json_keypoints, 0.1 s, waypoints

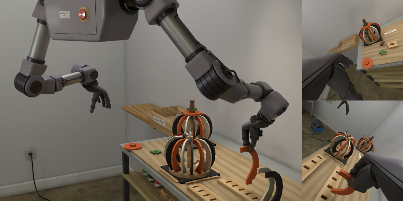R 382 -445 205, 1 3 -100, 53 85 3, 2, tips 14 37 124, 21 54 126, 5 54 125, -11 40 61, -27 37 55. L 372 324 259, 0 0 -100, -100 0 0, 96, tips 15 12 123, 26 -105 124, 5 -106 125, -16 -106 122, -40 -102 103. Base. Camera -971 -943 697, 80 57 -21, 58 -82 0
{"right": {"points": [380.4, -448.5, 324.8, 376.0, -454.5, 204.6, 387.4, -436.2, 205.2], "thumb": [13.9, 37.3, 124.0], "index": [21.0, 53.8, 126.2], "middle": [5.0, 54.1, 124.8], "ring": [-11.4, 40.0, 60.7], "little": [-27.1, 37.5, 55.4]}, "left": {"points": [372.0, 324.1, 379.2, 314.0, 324.2, 259.2, 430.0, 324.2, 259.2], "thumb": [15.0, 12.0, 123.1], "index": [25.9, -105.4, 124.4], "middle": [5.0, -106.2, 125.3], "ring": [-16.1, -106.3, 121.7], "little": [-39.7, -102.0, 103.2]}, "base": [0.0, 0.0, 0.000]}

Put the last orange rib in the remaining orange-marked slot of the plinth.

{"right": {"points": [451.1, -376.0, 337.2, 447.8, -380.6, 216.9, 458.8, -363.9, 217.7], "thumb": [19.5, 72.5, 105.5], "index": [19.0, 32.8, 116.7], "middle": [5.0, 39.0, 116.1], "ring": [-11.4, 41.0, 57.1], "little": [-27.1, 38.5, 52.7]}, "left": {"points": [372.0, 324.2, 379.3, 314.0, 324.2, 259.3, 430.0, 324.2, 259.2]}}
